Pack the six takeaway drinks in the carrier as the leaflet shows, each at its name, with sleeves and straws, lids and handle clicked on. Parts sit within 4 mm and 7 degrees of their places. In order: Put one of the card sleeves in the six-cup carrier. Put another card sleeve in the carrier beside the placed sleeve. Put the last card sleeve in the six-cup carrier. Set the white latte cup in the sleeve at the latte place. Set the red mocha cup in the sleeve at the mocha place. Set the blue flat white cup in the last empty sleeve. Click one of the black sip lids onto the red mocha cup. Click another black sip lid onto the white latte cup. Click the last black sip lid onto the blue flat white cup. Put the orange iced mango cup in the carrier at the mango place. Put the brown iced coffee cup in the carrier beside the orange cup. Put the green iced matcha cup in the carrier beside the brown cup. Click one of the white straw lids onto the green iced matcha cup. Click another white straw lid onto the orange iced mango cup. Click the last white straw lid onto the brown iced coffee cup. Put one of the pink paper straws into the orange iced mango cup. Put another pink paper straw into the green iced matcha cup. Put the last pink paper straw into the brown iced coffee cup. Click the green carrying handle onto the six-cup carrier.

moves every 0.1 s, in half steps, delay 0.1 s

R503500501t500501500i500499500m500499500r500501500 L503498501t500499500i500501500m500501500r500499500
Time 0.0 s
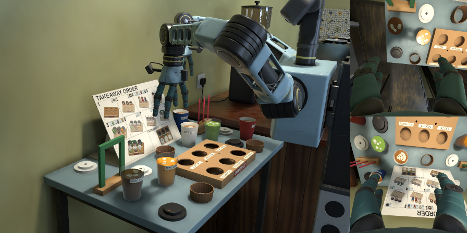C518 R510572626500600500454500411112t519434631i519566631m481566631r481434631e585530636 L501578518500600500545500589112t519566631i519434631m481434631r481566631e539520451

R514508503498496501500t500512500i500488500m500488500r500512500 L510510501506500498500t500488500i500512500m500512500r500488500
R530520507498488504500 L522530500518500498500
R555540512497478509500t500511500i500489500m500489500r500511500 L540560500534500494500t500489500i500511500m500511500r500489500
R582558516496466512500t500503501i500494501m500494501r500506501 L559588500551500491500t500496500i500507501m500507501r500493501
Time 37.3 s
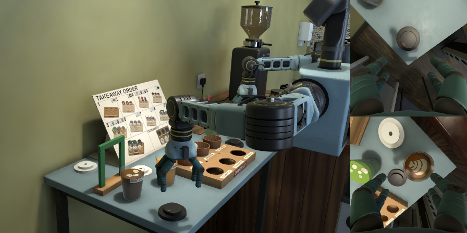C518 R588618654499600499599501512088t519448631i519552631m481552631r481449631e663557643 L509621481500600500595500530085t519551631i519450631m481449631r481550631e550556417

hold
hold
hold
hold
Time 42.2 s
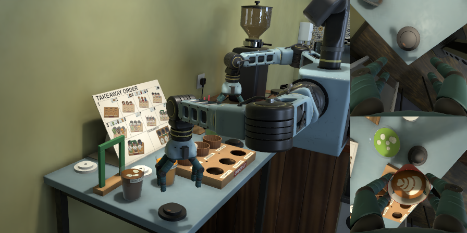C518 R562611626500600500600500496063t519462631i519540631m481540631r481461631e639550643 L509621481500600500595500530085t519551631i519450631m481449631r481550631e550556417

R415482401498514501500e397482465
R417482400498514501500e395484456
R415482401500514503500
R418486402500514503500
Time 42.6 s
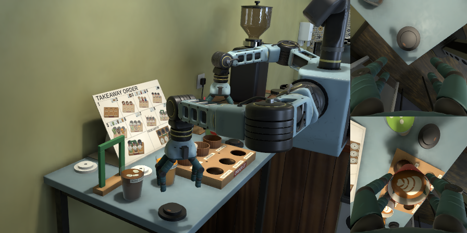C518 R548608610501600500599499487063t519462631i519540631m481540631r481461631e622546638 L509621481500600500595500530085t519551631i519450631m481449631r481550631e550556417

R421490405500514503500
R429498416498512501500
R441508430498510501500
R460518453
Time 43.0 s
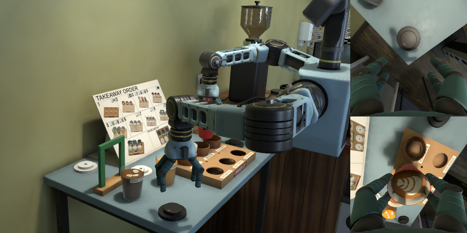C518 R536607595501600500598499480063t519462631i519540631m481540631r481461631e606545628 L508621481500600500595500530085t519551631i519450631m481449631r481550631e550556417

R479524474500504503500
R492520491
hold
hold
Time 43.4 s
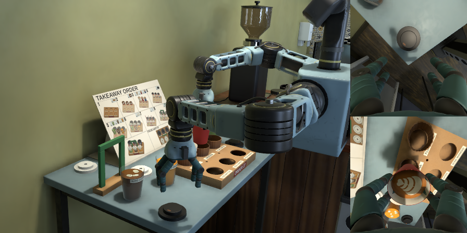C518 R531611590500600500597500477063t519462631i519540631m481540631r481461631e600547623 L509621481500600500595500530085t519551631i519450631m481449631r481550631e550556417

hold
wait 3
R505496503
hold
hold
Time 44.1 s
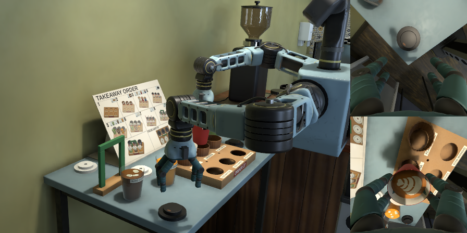C518 R531611590500600500597500477063t519462631i519540631m481540631r481461631e600548623 L509621481500600500595500530085t519551631i519450631m481449631r481550631e550556417

hold
hold
R503506500500504497500
R503518500499508496500
R503538500
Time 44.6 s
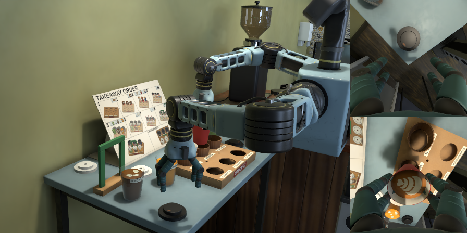C518 R531611590500600500597500476063t519462631i519540631m481540631r481461631e600548623 L509621481500600500595500530085t519551631i519450631m481449631r481550631e550556417

R503554500
R503566500
R503570500
R503562500
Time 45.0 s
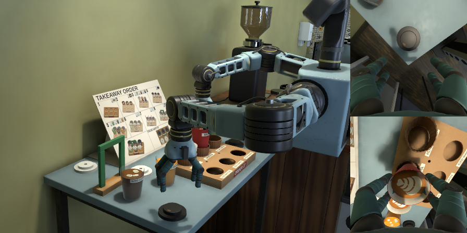C518 R531620590502600500597498474063t519462631i519540631m481540631r481461631e599551623 L509621481500600500595500530085t519551631i519450631m481449631r481550631e550556417

R503550500
R503538500
R506530501
hold
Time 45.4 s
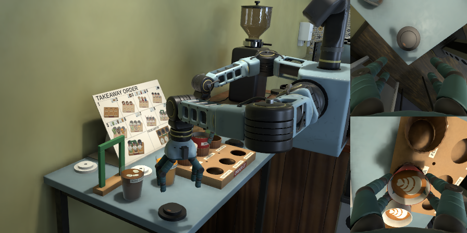C518 R531629590502600500597498474063t519462631i519540631m481540631r481461631e598556623 L509621481500600500595500530085t519551631i519450631m481449631r481550631e550556417

R503506500
R503500500
hold
hold
Rt500503500i500494500m500495500r500505500
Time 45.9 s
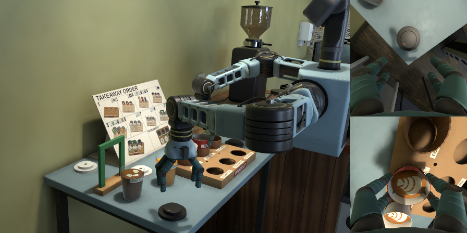C518 R531631590502600500597498474063t519461631i519541631m481540631r481461631e598557623 L509621481500600500595500530085t519551631i519450631m481449631r481550631e550556417

Rt500499500i500500501m500499500r500499500
Rt500498500i500502500m500502500r500498500
R503494500t500496500i500504500m500504500r500496500
R503480500t500489500i500510499m500511500r500490500
R504464502t500488500i500511500m500513500r500489500
R509450511t499492500i500507500m500508500r500492500
R516446526
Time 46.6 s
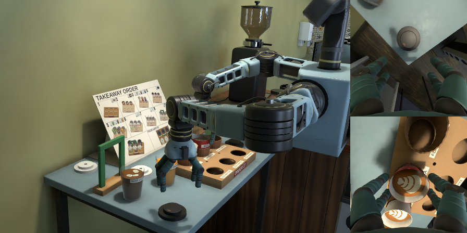C518 R531629590502600500597498474082t519451631i519549631m481549632r481452631e598556623 L509621481500600500595500530085t519551631i519450631m481449631r481550631e550556417

R531446555e538468531
R545448585
R559450612
R566454627
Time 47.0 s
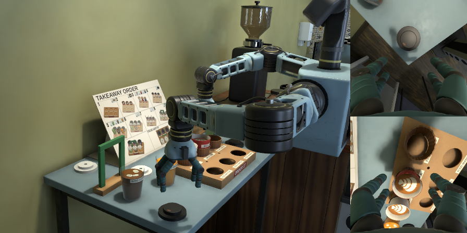C518 R535620597501600500597499474087t518448631i519551632m481552632r481449631e604551627 L509621481500600500595500530085t519551631i519450631m481449631r481550631e550556417

R569458634
R571460636
R571460636503500500500
R571460636
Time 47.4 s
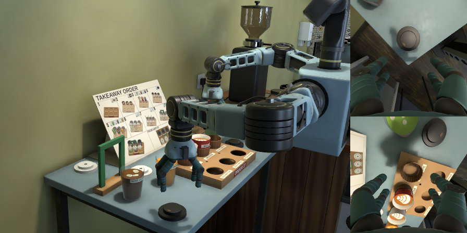C518 R545613618501600499597499474087t518448631i519551632m481552632r481449631e618549637 L509621481500600500595500530085t519551631i519450631m481449631r481550631e550556417

R571460636
R571460636e571494518
R569460637500502500500
R571460636
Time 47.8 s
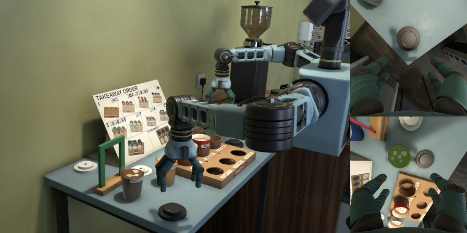C518 R555607640500600500597500474087t518448631i519551632m481552632r481449631e632548642 L509621481500600500595500530085t519551631i519450631m481449631r481550631e550556417

R568460633
R565462622
R554470603
R541478577
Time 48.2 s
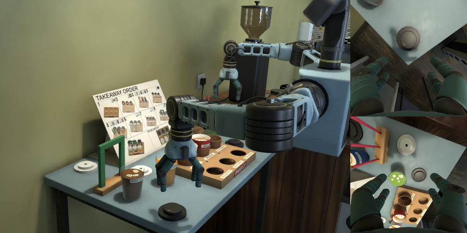C518 R566600661500600499596500473087t518448631i519551632m481552632r481449631e640548643 L509621481500600500595500530085t519551631i519450631m481449631r481550631e550556417

R525486547
hold
hold
hold
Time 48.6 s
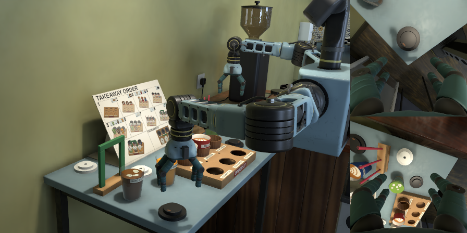C518 R571598671500600499596500473087t518448631i519551632m481552632r481449631e642548643 L509621481500600500595500530085t519551631i519450631m481449631r481550631e550556417

hold
hold
hold
R500500497
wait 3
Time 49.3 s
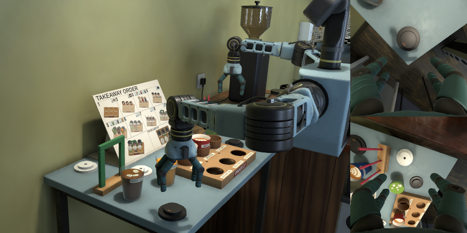C518 R571598671500600500596500473087t518448631i519551632m481552632r481449631e642548643 L509621481500600500595500530085t519551631i519450631m481449631r481550631e550556417

hold
B502497504
B508489516
R502500499 B517477534
B526465551
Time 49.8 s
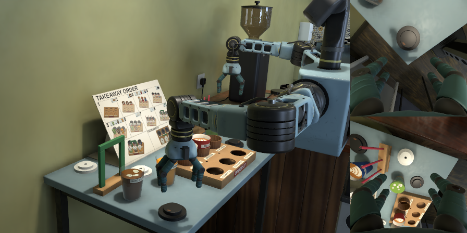C518 R568597671500600500597500475087t518448631i519551632m481552632r481449631e640548645 L509621480500600501595500531085t519551631i519450631m481449631r481550631e552556418

B533457563
B537453569
B537453569
B534456564
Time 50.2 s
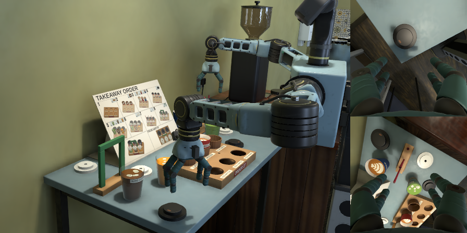C518 R541598680500600500600500491087t518448631i519551632m481552632r481449631e616548665 L515621482500600500588500547085t519551631i519450631m481449631r481550631e566556427

B528464554
B520474540
B511486522
hold
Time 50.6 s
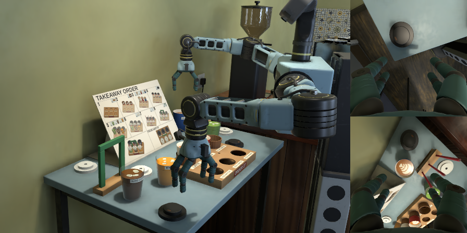C518 R514598683501600499600499507087t518448631i519551632m481552632r481449631e591548680 L519621484500600500580500560085t519551631i519450631m481449631r481550631e580556437

hold
R503496497501500502500
hold
hold
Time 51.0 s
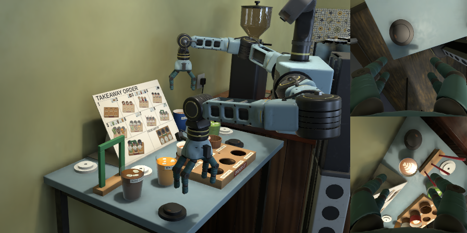C518 R513597682500600500600500508087t518448631i519551632m481552632r481449631e589548681 L520621483500600500579500561085t519551631i519450631m481449631r481550631e581556438

hold
hold
hold
hold
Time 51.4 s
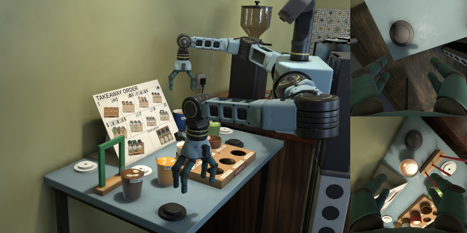C518 R512598683500600500600500508087t518448631i519551632m481552632r481449631e589548681 L520621483500600500579500561085t519551631i519450631m481449631r481550631e581556438

hold
hold
R503522501
R502546499
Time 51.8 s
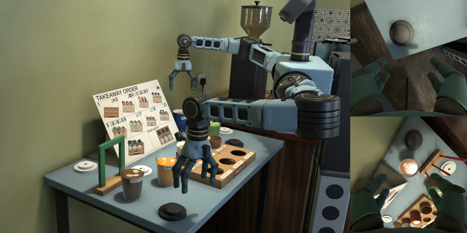C518 R512598683500600500600500508087t518448631i519551632m481552632r481449631e589548681 L520621483500600500579500561085t519551631i519450631m481449631r481550631e581556438

R503578501
R503596501
R503596501
R504578499
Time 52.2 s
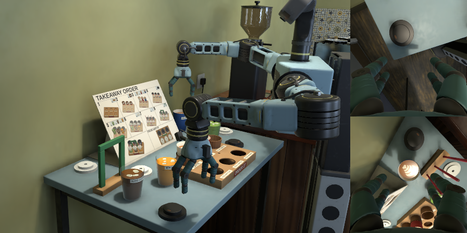C518 R512607683500600500600500508087t518448631i519551632m481552632r481449631e589552682 L520621483500600500579500561085t519551631i519450631m481449631r481550631e581556438

R504548499
hold
hold
R502500499
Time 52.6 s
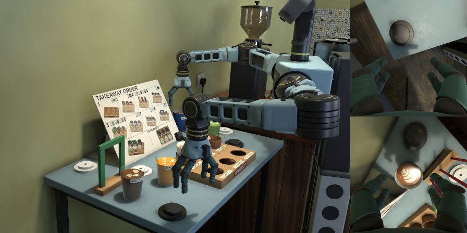C518 R513618683500600500600500508087t518448631i519551632m481552632r481449631e589555682 L520621483500600500579500561085t519551631i519450631m481449631r481550631e581556438

hold
hold
R502518499
R501538497
R501558497
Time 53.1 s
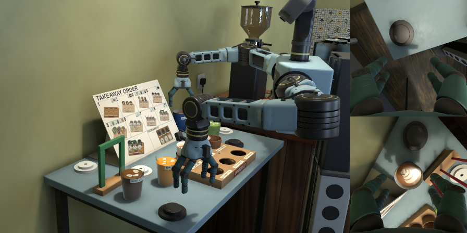C518 R513619683500600500600500508087t518448631i519551632m481552632r481449631e589555682 L520621483500600500579500561085t519551631i519450631m481449631r481550631e581556438

R501566497
R502560499
R502546499
R504528501
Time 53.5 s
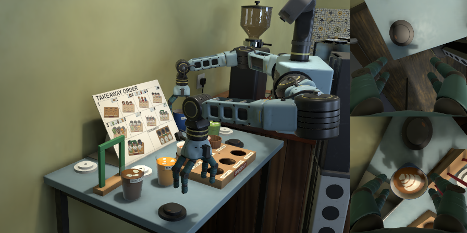C518 R512629682500600500600500508087t518448631i519551632m481552632r481449631e588559682 L520621483500600500579500561085t519551631i519450631m481449631r481550631e581556438

hold
hold
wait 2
Rt500513500i500490499m500489499r500511499
hold
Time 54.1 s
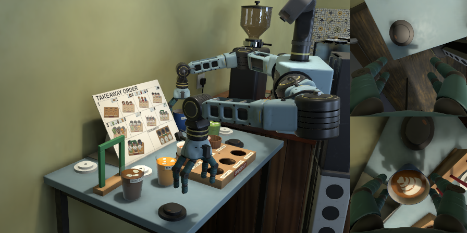C518 R513632682500600500600500508087t518448631i519551632m481552632r481449631e588560682 L520621483500600500579500561085t519551631i519450631m481449631r481550631e581556438

Rt500512500i500489500m500489500r500511500
Ri500488500m500488500r500511500
R502498499t500499500i500495500m500495500r500505500
Rt500501500i500499500m500499500r500501500
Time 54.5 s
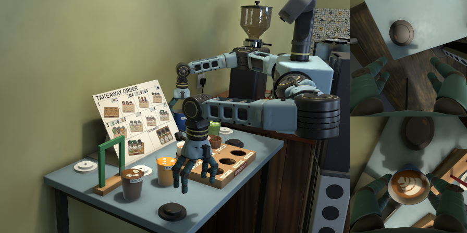C518 R512632682500600500600500508064t518461631i519541631m481541631r481460631e588560682 L520621483500600500579500561085t519551631i519450631m481449631r481550631e581556438

Rt500505500i500495500m500495500r500506500
Rt500510499i500489499m500490499r500512499
Rt500511499i500486499m500486499r500515499
Ri500486499
R502488499
R502470499
R503440497
R506412492e507468502
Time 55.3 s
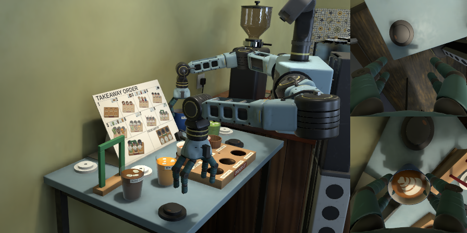C518 R512631682500600500600500508062t519462631i519540631m481540631r481462631e588560682 L520621483500600500579500561085t519551631i519450631m481449631r481550631e581556438

R510390480e511460502
R518380465e516458503
R528390444e523464505
R538412424e525472506
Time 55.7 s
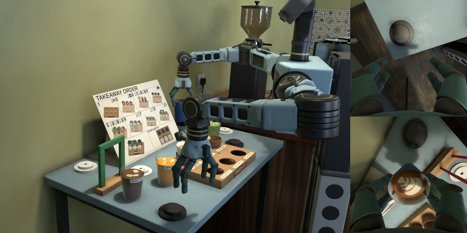C518 R513616680500600500600500508062t519462631i519540631m481540631r481462631e590554683 L520621483500600500579500561085t519551631i519450631m481449631r481550631e581556438

R548438404e525480506
R553464389499502498500
R558480379
R561490374
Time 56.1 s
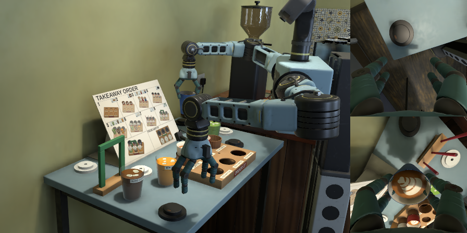C518 R520604667499600501600501508062t519462631i519540631m481540631r481462631e595550684 L520621483500600500579500561085t519551631i519450631m481449631r481550631e581556438

R560492372498502501500
R560494372498502501500
R560494372
R563496373497502499500e474480486
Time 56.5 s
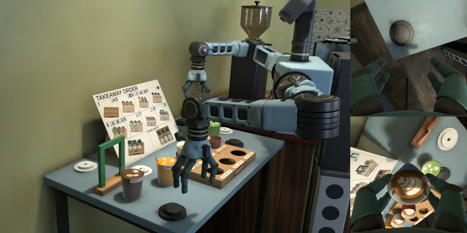C518 R529603647499600501600501507062t519462631i519540631m481540631r481462631e596550684 L520621483500600500579500561085t519551631i519450631m481449631r481550631e581556438

R561498374
R561502374497502499500
R556512384497502499500
R550528399
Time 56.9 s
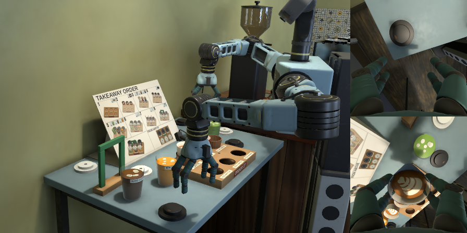C518 R538602627499600501600501506062t519462631i519540631m481540631r481462631e592546682 L520621483500600500579500561085t519551631i519450631m481449631r481550631e581556438

R538540426
R524546454
R514540478
hold
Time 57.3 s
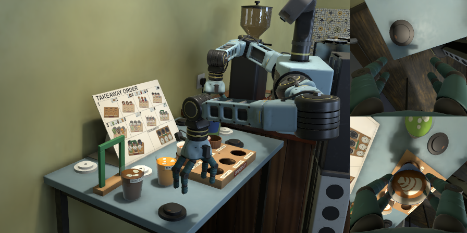C518 R545608613500600501600500505062t519462631i519540631m481540631r481462631e585546678 L520621483500600500579500561085t519551631i519450631m481449631r481550631e581556438

R504510499
hold
hold
hold
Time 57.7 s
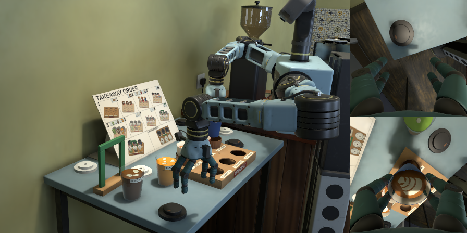C518 R545611612500600500600500505062t519462631i519540631m481540631r481462631e584547678 L520621483500600500579500561085t519551631i519450631m481449631r481550631e581556438

R504508501499498498500
R504522501499496498500
R504540501
R503554501e491516499
R502564499e489520499
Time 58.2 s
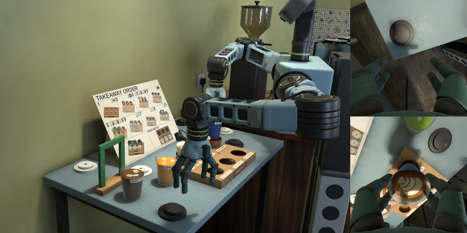C518 R546614612501600500600499506062t519462631i519540631m481540631r481462631e583548678 L520621483500600500579500561085t519551631i519450631m481449631r481550631e581556438

R503568501e485524494
R503560501e488522496
R503548501
R503536501
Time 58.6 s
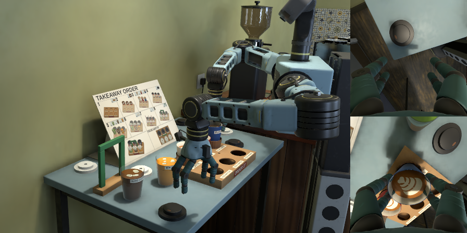C518 R546625612501600500600499507062t519462631i519540631m481540631r481462631e581552678 L520621483500600500579500561085t519551631i519450631m481449631r481550631e581556438

R502528499
hold
R502508499
hold
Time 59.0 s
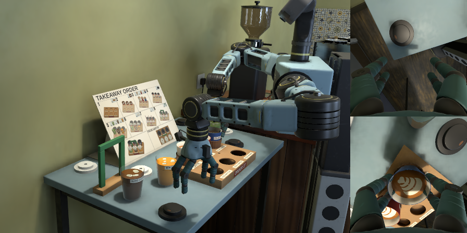C518 R546631612501600500600499506062t519462631i519540631m481540631r481462631e580554677 L520621483500600500579500561085t519551631i519450631m481449631r481550631e581556438

hold
Rt500507500i500489499m500489499r500510499
Rt500502500i500496500m500496500r500503500
Rt500499500i500501500m500501500r500499500
R503494501t500497500i500503500m500503500r500497500
R503480501t500495500i500505500m500505500r500495500
R501460504t500488500i500512500m500511500r500488500
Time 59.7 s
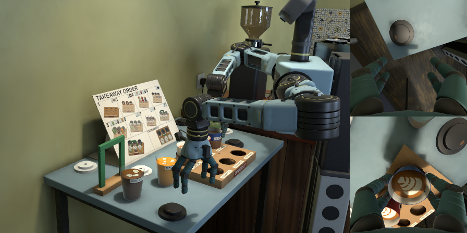C518 R546631612501600500600499507067t519460631i519542631m481542631r481460631e580554677 L520621483500600500579500561085t519551631i519450631m481449631r481550631e581556438

R497438516t500490500i500508500m500509500r500490500
R493424536t500494500i500504500m500505500r500493500
R482424572t500499500
R473432606
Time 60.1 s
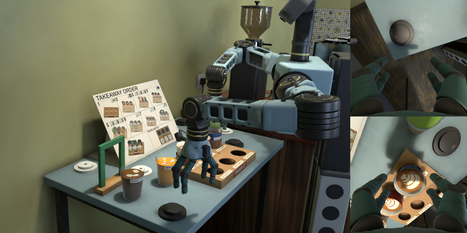C518 R545621615501600500600499507085t519450631i519550631m481550631r481450631e583552679 L520621483500600500579500561085t519551631i519450631m481449631r481550631e581556438

R465446634
R461456646e575500529
R461464653
R459466653
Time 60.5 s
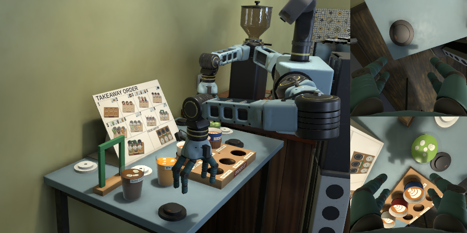C518 R539612635501600499600499507084t519450631i519550631m481550631r481450631e595551684 L520621483500600500579500561085t519551631i519450631m481449631r481550631e581556438

R459466653
R460466655503498501500
R459466655
R461466654
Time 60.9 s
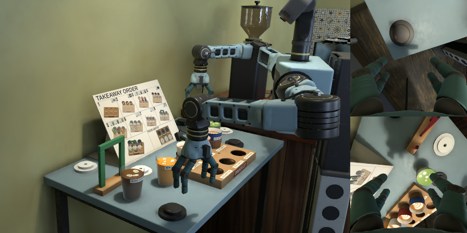C518 R531606660501600498600500507084t519450631i519550631m481550631r481450631e603552687 L520621483500600500579500561085t519551631i519450631m481449631r481550631e581556438

R459466653
R461468653
R458472651e455484486
R461482646
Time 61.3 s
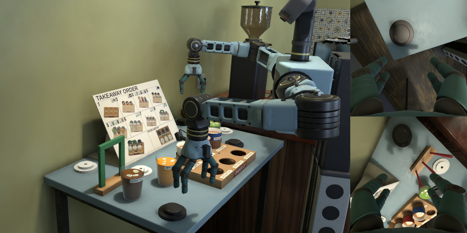C518 R524601684500600498600500508084t519450631i519550631m481550631r481450631e601552686 L520621483500600500579500561085t519551631i519450631m481449631r481550631e581556438

R464510632
R470544611504498501500
R478584584
R486610558
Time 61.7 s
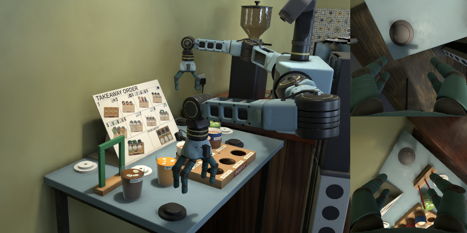C518 R518603704500600498600500508084t519450631i519550631m481550631r481450631e593551683 L520621483500600500579500561085t519551631i519450631m481449631r481550631e581556438

R492608532
R497590516
R500556506
R503528501
